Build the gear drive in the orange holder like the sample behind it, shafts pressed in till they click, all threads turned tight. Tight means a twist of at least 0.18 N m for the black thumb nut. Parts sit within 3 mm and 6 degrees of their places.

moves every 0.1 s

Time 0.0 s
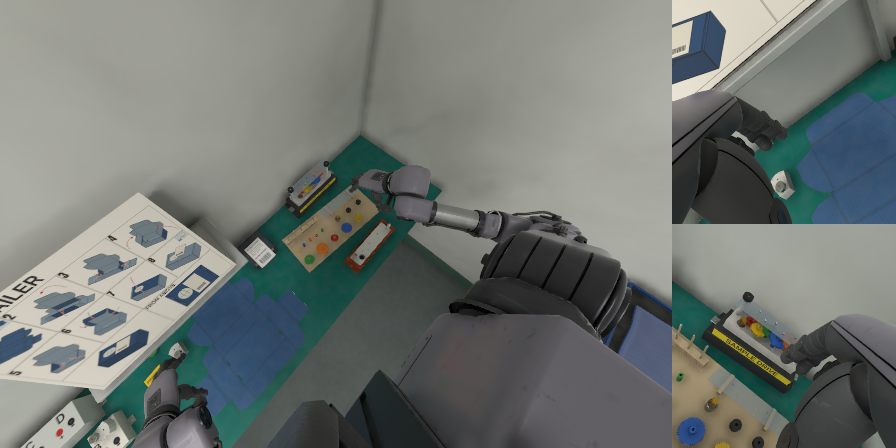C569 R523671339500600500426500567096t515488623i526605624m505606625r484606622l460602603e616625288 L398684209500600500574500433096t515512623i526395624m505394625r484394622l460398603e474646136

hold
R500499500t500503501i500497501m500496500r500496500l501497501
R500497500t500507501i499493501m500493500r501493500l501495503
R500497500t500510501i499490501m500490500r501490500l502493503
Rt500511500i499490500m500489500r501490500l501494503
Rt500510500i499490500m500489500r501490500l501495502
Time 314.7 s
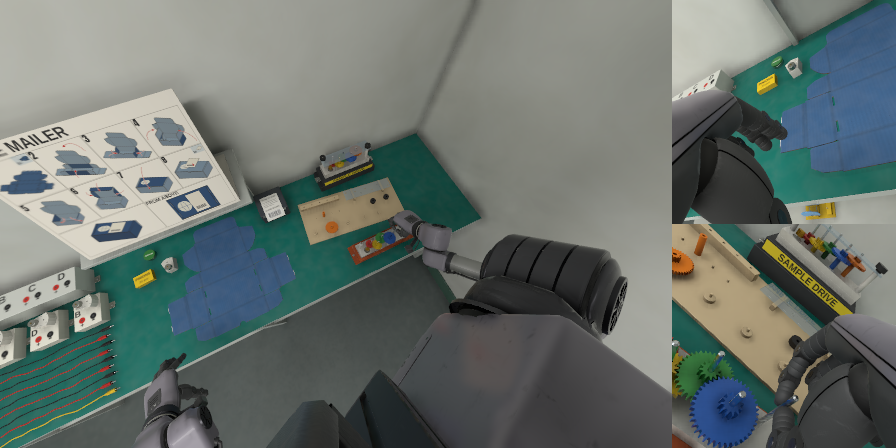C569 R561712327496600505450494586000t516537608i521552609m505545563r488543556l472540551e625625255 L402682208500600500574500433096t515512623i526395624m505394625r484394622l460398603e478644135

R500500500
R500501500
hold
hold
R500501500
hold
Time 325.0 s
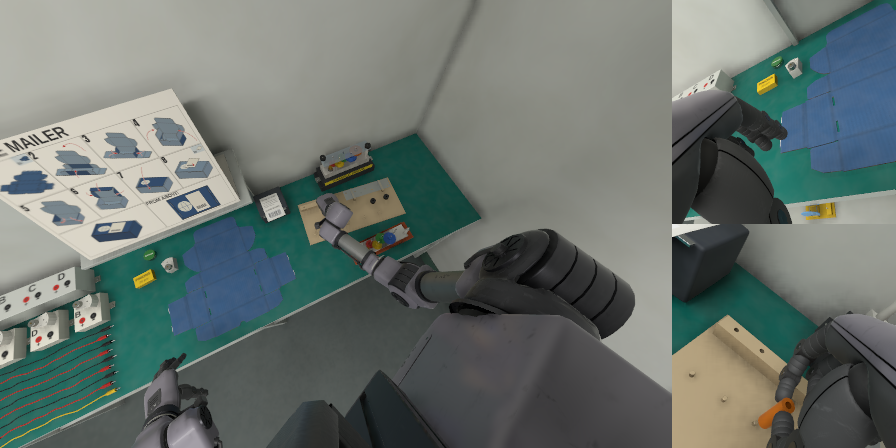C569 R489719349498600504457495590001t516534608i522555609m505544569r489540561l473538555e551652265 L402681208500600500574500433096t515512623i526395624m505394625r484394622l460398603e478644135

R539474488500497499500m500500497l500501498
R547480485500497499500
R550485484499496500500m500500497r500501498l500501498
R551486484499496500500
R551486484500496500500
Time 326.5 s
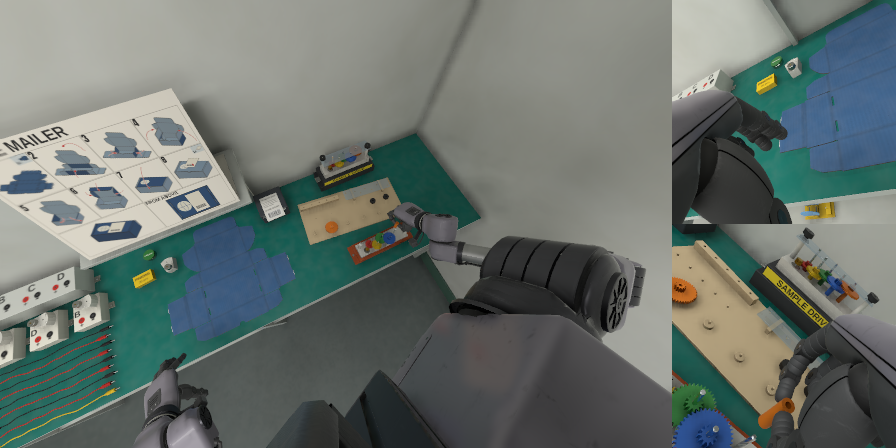C569 R559699327498600503444496583001t516534608i522555609m505545562r488542556l472540551e633613265 L402682208500600500574500433096t515512623i526395624m505394625r484394622l460398603e477644135

R504501498
hold
hold
hold
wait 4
R500501500501500501500
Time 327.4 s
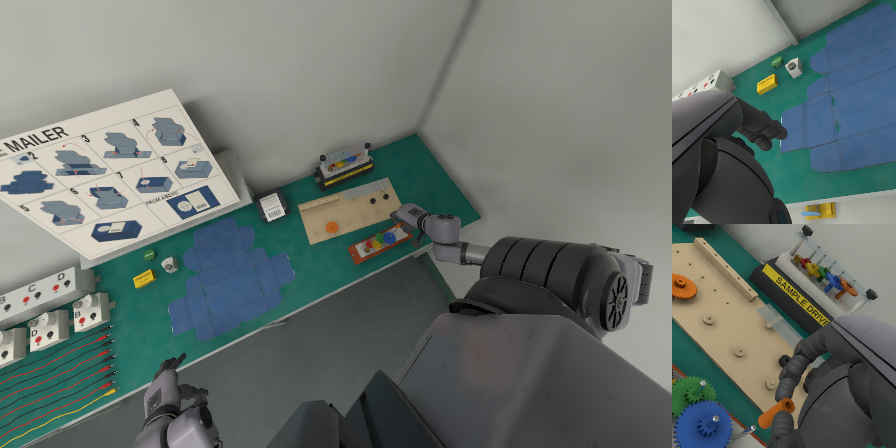C569 R560699327498600503444496583001t516534608i522555609m505545562r488542556l472540551e634612265 L402682208500600500574500433096t515512623i526395624m505394625r484394622l460398603e478644135

R500503499502500502500
R500506499
R500507499501500501500
R500506500
R500505500
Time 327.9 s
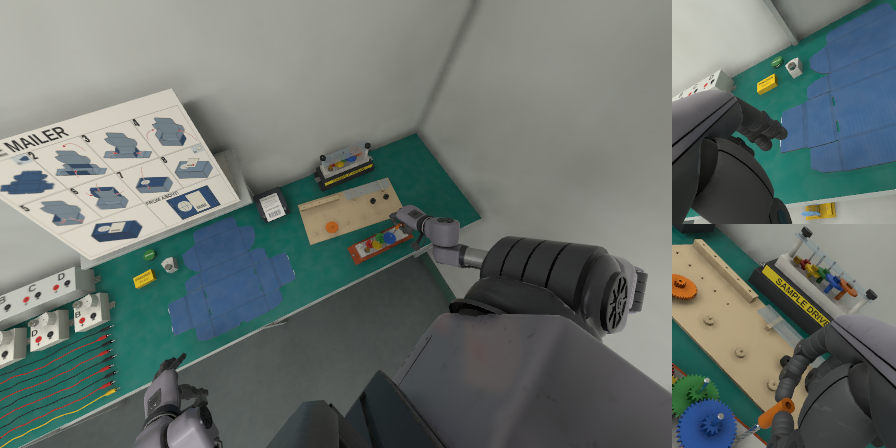C569 R560702326495600505444493583001t516534608i522555609m505545562r488542556l472540551e633614262 L402682208500600500574500433096t515512623i526395624m505394625r484394622l460398603e478644135

R500504500
hold
R500502500
hold
R500502500
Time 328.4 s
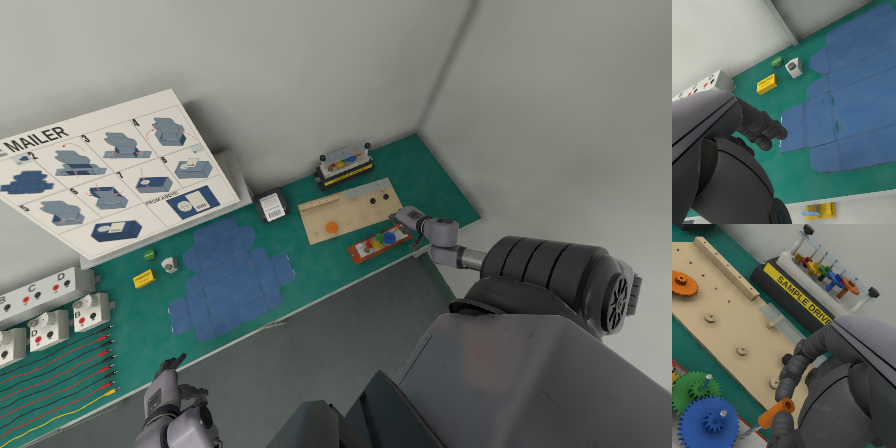C569 R560703326495600506444493583001t516534608i522555609m505545562r488542556l472540551e631616261 L402682208500600500574500433096t515512623i526395624m505394625r484394622l460398603e478644135

hold
R500502500
hold
R500502500
R500503500
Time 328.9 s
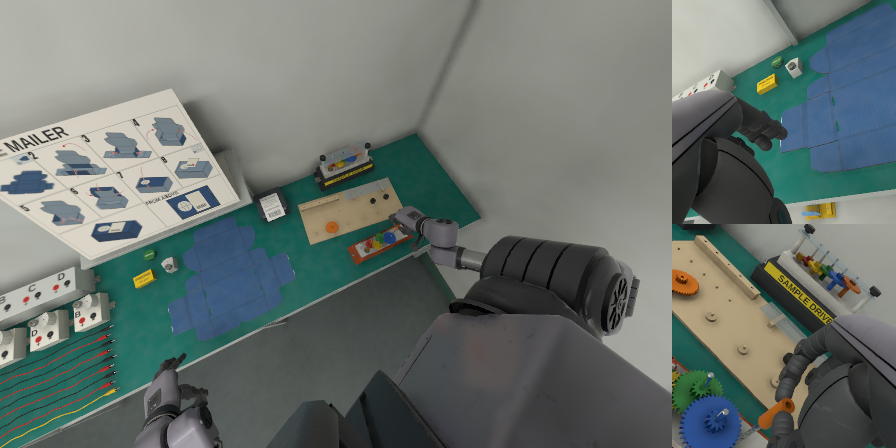C569 R560704326495600505444493583001t515534608i522555609m505545562r488542556l472540551e631617260 L402682208500600500574500433096t515512623i526395624m505394625r484394622l460398603e478644135

R500503500
hold
hold
R500508500
R500517500
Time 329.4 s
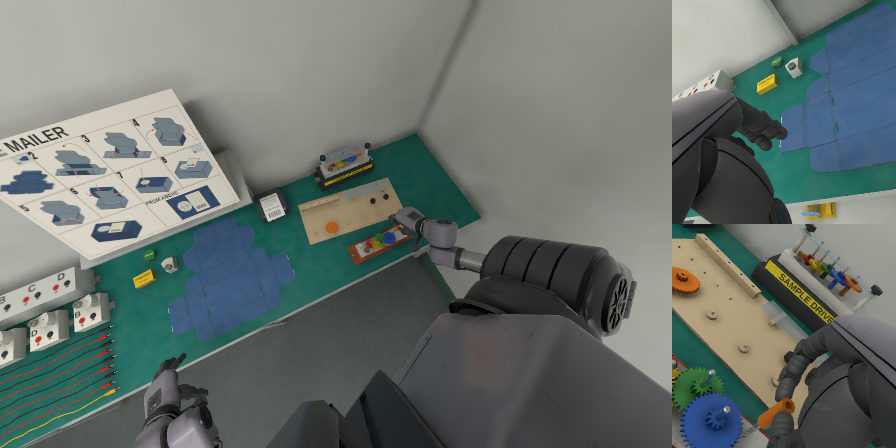C569 R560706326496600506444493583001t515534608i522555609m505545562r488542556l472540551e630618259 L402682208500600500574500433096t515512623i526395624m505394625r484394622l460398603e478644135

R499525500
R500528500t501503499i500496498r500501500
R500524500t500501499i500499499r500501500
R500518500t500499500i500501500r500499500
R500509501r500499500
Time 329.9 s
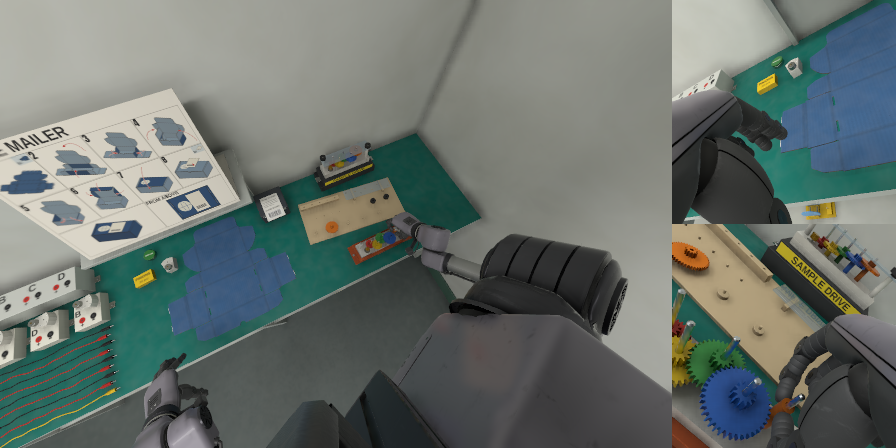C569 R560717326495600506444493583002t515533608i522555609m505545562r488543556l472540551e622627254 L402681208500600500574500433096t515512623i526395624m505394625r484394622l460398603e478644135

Rt500499500i500501500
Rt500499500i500501500
Rt500497500i500503500
Rt501493500i501508500m500499503r500499503l500499502
R500496500t500495500m500499506r500499505l500499504
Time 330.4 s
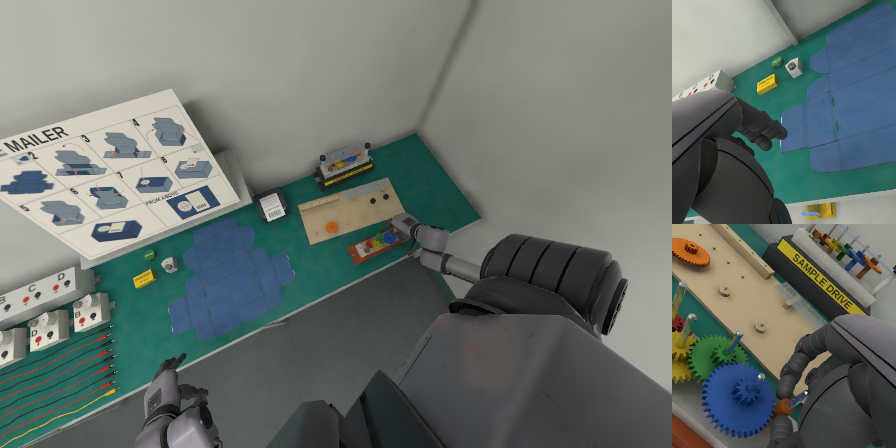C569 R560718327495600505444493583008t515529608i522559610m505544563r488542556l472540551e621628254 L402682208500600500574500433096t515512623i526395624m505394625r484394622l460398603e478644135

R500490500t500499500m500500507r500500507l500499505
R501479500t500502500m500500506r500499506l500499505
R501468500m500500506r500499505l500499504
R495462501l500499504
R483463502r500500502
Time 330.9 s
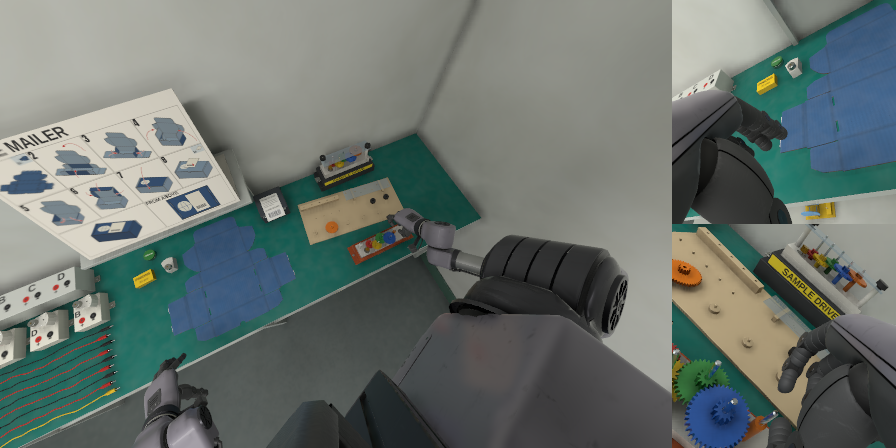C569 R560706327496600506444493583011t516528608i522564610m505544573r489540565l473538558e629619258 L402682208500600500574500433096t515512623i526395624m505394625r484394622l460398603e478644135

R471470504m500500501
R464481505
R465488504
R472493503
R484497502
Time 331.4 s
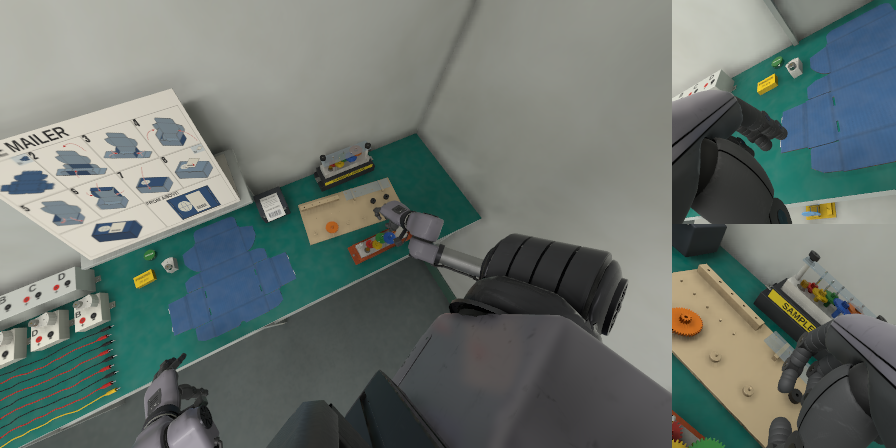C569 R544696328495600505444493583011t516528608i522564610m505544574r489540566l473538560e622628257 L402681208500600500574500433096t515512623i526395624m505394625r484394622l460398603e478644135

R494499501
hold
hold
hold
Rt500500501i500501502m500500501
Rt499494508i501510510m500501512
